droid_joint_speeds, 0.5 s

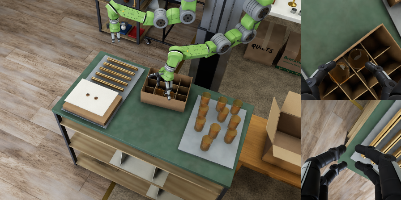R joints 66 -3 65 47 126 140 24, 268 -617 147, 0 0 -100, 81 59 0, 15, tips 19 -15 146, 18 15 147, -18 15 146, -18 -15 147. L joints -39 8 61 35 29 -101 129, 547 -160 160, 30 -18 -94, -51 -86 0, 126, tips 18 98 131, 18 -104 128, -18 -38 147, -18 37 147. Torso joints 774. Base. Camera 1588 208 1482, -56 -23 -79, -42 91 3

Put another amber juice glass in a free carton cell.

[0.00, 0.01, -0.01, 0.00, 0.00, 0.00, 0.00, 0.88, 0.000, 0.000, 0.000, 0.000, 0.000, 0.000, 0.000, 0.000, 0.000, 0.000, 0.000, 0.000, 0.49, -0.08, 0.09, 0.05, 0.24, -0.08, -0.51, 0.00, 0.000, 0.000, 0.000, 0.000, 0.000, 0.000, 0.000, 0.000, 0.000, 0.000, 0.000, 0.000, 0.000, 0.000, 0.000, 0.000]
